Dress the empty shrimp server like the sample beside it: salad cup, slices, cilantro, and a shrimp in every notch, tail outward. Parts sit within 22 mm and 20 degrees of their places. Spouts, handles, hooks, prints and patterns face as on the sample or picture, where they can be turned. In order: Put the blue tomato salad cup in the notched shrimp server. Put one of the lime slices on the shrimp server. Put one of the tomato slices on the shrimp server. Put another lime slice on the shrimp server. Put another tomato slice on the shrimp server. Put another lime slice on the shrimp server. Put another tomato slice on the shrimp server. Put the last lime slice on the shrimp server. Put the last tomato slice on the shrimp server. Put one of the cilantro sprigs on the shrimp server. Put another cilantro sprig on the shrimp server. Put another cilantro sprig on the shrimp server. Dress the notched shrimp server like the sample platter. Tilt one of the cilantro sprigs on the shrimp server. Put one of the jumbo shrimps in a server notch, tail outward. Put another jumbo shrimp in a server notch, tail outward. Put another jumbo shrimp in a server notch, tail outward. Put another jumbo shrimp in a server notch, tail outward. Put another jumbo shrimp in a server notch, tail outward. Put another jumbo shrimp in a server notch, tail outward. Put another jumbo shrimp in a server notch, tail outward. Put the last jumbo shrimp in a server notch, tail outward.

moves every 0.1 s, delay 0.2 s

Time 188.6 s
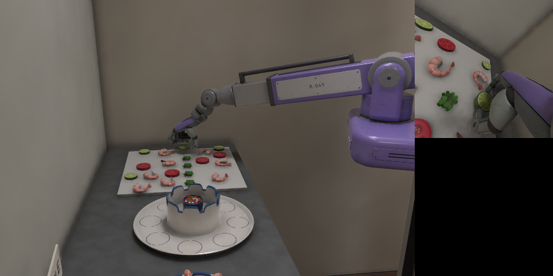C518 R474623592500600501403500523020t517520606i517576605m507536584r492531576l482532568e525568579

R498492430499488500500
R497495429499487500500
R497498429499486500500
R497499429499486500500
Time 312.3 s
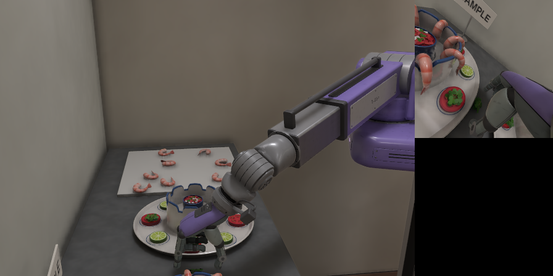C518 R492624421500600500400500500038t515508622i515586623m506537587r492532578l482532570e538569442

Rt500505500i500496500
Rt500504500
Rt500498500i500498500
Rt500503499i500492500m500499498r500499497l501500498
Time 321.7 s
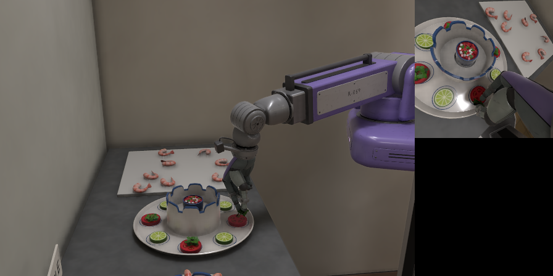C518 R519620470522587456461549578000t515534621i516559622m506535582r492530574l482531567e544559484

R500503502502500501500
R499502503504500502500
R498501504504500502500
R499500503503500502500
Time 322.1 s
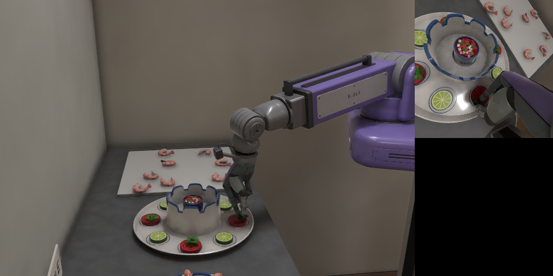C518 R518622470521588458461547579000t515534621i516559622m506535582r492530574l482531567e544561483

hold
hold
hold
R500499502505500502500t500499500i500501500
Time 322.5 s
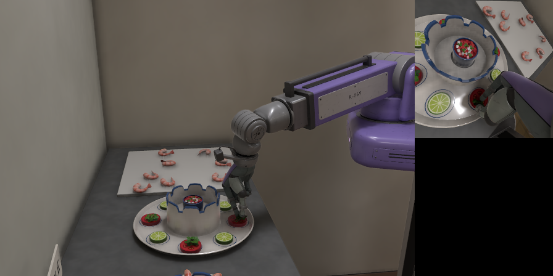C518 R518623471519590461460544581000t515534621i516559622m506535582r492530574l482531567e545561483

R499499504510500505500t500495501i499506501m500500502r499500501l500501502
R499499504511500506500t500490501i499512502m500501504r499501503
R499499504510500505500t500489500i499513501l500501502
R499500505509501504500t500492500l500501502
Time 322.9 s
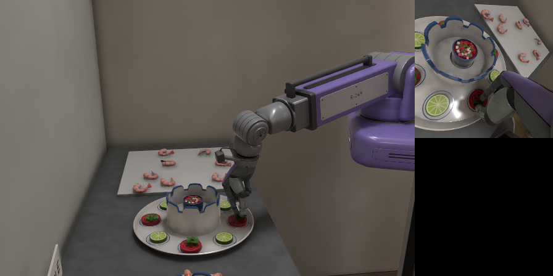C518 R518623472516593468459536584002t515532622i516562622m506535583r492531575l482532568e546562479

R499500505508500504500r500500501
R498500505506500503500
R498499505505500503500
R498500505505500502500
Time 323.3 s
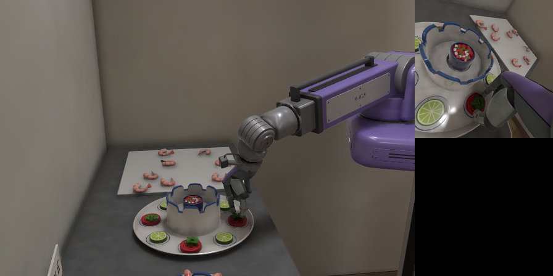C518 R517623474510597480457522587017t515522622i515573623m506536586r491531578l482533570e548563476

R499499505504500502500
R499497503503500501500
R500494502
R500488501
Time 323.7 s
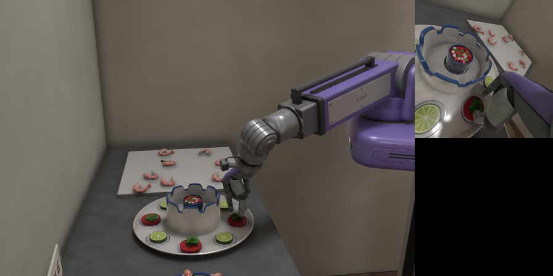C518 R516623476507599485457516589018t515522622i515573623m506536586r491531578l482533570e548564475

R501482501
R501481501
R501484501
R500490501
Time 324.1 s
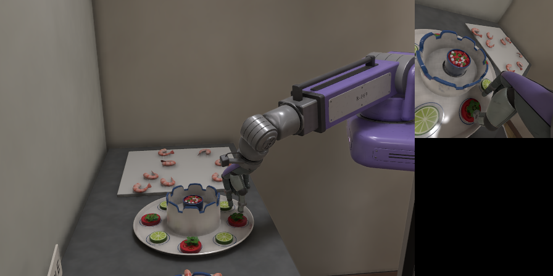C518 R516618476507599486457516589018t515522622i515573623m506536586r491531578l482533570e548559475

R500495501
hold
hold
hold
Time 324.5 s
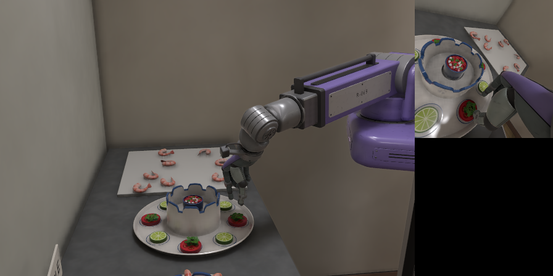C518 R516615476507599486457516589018t515522622i515573623m506536586r491531578l482533570e548557475

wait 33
Rt500497501i501505500m499502505
Rt500487502i503515499m498514520
Rt500476502i505523498m498535533
Rt500476500i505525496m500556531
Rt500480498i506517496m500550517
Rm502537504
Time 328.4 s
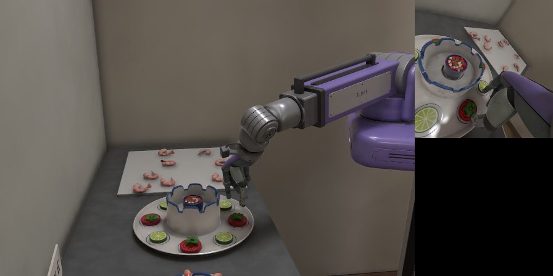C518 R516615476507599486457516589054t515505624i519591622m504557613r491531578l482533570e548557475

hold
hold
Rt500501500i500498501m501498500l500500501
Rt500505500i500495502m501493500
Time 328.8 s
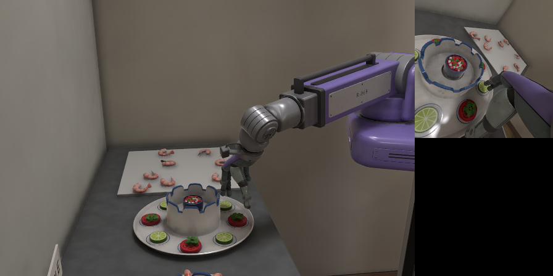C518 R516615476507599486457516589093t515491622i523603619m506603623r491531578l482533570e548557475

Rt500508500i500492502m500490500
Rt500510500i500491503m500489500l501500501
Rt500511500i500490502m500489500
Rt500511500m500489500
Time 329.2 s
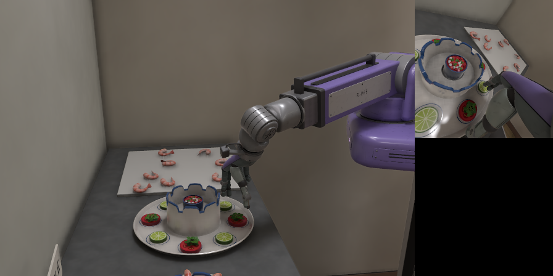C518 R516615476507599486457516589085t515497622i523597621m506596623r491531578l481533570e548557475

Rt500511500i500492501m500489500
Rt500509500i500492501m500495500
Rt500507500i500493500m500495500
Rt500506500m500497500
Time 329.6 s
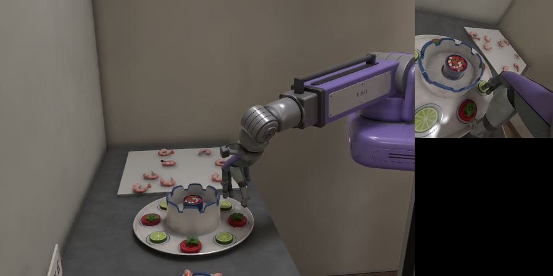C518 R516615476507599486457516589058t515511622i523586623m506582623r491531579l482532570e548557475

hold
Rt500499500i500497500
Rt500500499
Rt500499499m500498499r500500499
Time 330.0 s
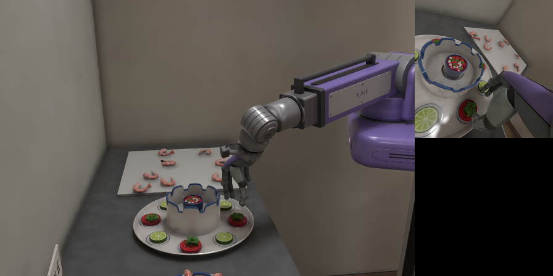C518 R516615476507599486457516589049t515516622i523581623m506579623r491531579l482532570e548557475

Rt500505499i500496500m500496499r500499497l501500499
Rt500501500i500499500m500499500r500500499l500500501
Rt500503500i500498500m500498500r500500499l501500500
Rt500499500i500501500m500502500l500500501
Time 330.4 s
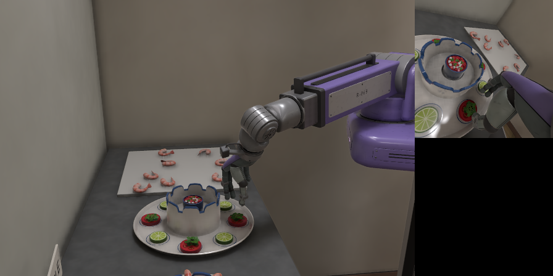C518 R516615476507599486457516589044t515518622i523577623m506576623r491531578l482532570e548557475

Rt500499500
Rm500502500
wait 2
R501500500500501500500
R501503498502507501500
R502506495505515502500
R502509493508520502500
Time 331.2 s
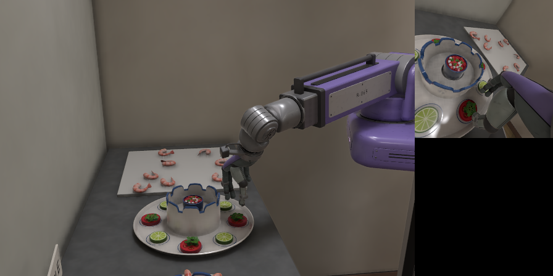C518 R516615475507599486459515590046t515517622i523578623m506578623r491531578l482532570e548558474

R503510493509523502500
R502512494509523502500
R502513496508520502500
R501513498505512501500
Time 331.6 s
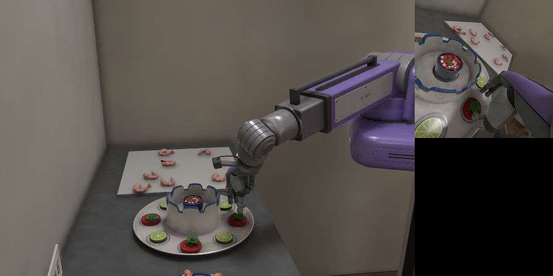C518 R517619473501600497487504599046t515517622i523578623m506578623r491531578l482532570e543564463

R501512499502505500500
R501508496
R500503492
R500499488
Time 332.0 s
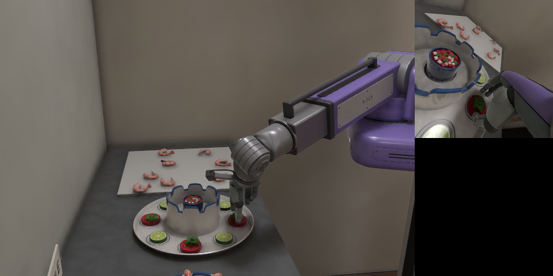C518 R517624472500600501498499600046t515517622i523578623m506578623r491531578l482532570e541569459

R500499486
R501499487
R501499489
hold
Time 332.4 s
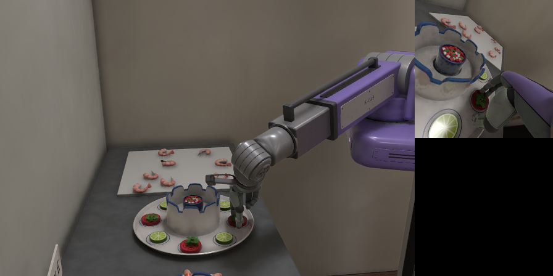C518 R517624466500600501498499600046t515517622i523578623m506578623r491531578l482532570e540569455

R500499498
hold
hold
hold
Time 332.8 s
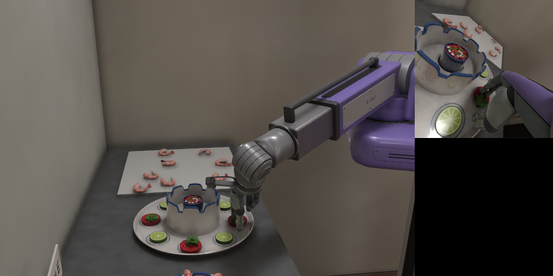C518 R517624465500600501498499600046t515517622i523578623m506578623r491531578l482532570e540569453

R501501501504500500500
R501502501509500500500
R500503500511500500500
R500502500510500500500
hold
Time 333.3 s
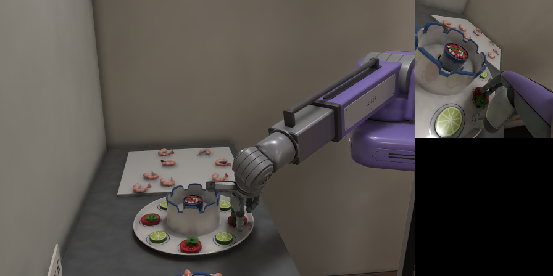C518 R517625465500599510498490599046t515517622i523578623m506578623r491531578l482532570e540572449

R500500501503500500500
hold
hold
hold
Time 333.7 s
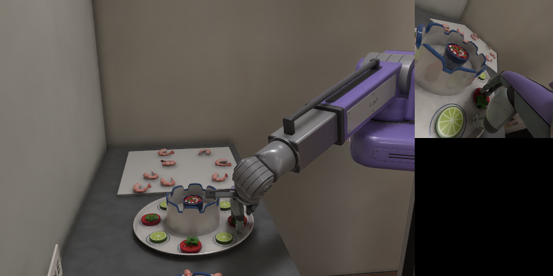C518 R517626465500599516498484599046t515517622i523578623m506578623r491531578l482532570e539574447

R501499503502500500500t500503500i500497500m500497500
R501499505504500500500t500505500i500495500m500496500
R500499505m500496500
Rt500504500i500495500m500496500
Rt500503500i500495500m500496500
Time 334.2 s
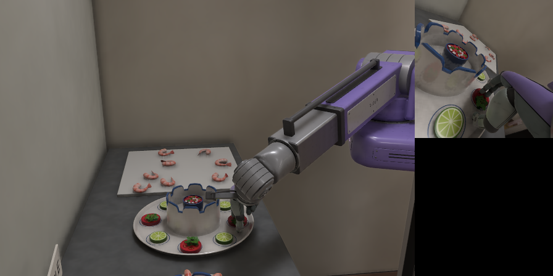C518 R517625467500598520498480598038t515521622i523574623m506575623r491531578l482532570e539575447

Rt500503500m500496500
Rt500503500m500497500
Rt500501500m500499500
R501499501498500500500t500501500i500498500r500499498l501500499
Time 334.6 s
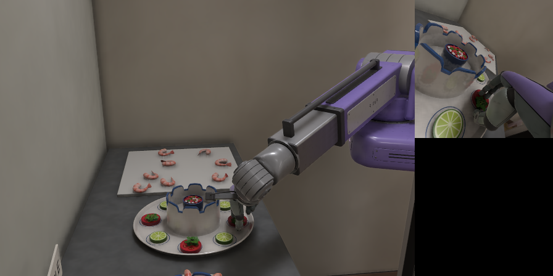C518 R517625467500598520498480598031t515524622i523569623m506570623r491531578l482532570e539575447

R501498502495500500500t500501500i500497500m500498500r500500499l501500501
R501498503493500500500t500504500i500496500m500496500
R500498504493500500500t500504500m500496500r500500501
R500498503495500500500t500504500m500497500
